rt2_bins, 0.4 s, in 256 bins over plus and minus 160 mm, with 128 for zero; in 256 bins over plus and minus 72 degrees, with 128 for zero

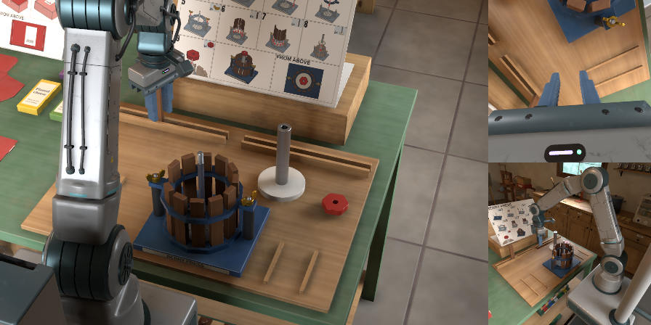R 521 93 222, -1 0 -100, -93 38 1, 29. Base. Camera -614 -482 1186, 71 25 -66, 33 -94 1

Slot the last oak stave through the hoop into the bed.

0 191 163 116 128 128 143 183 128 128 128
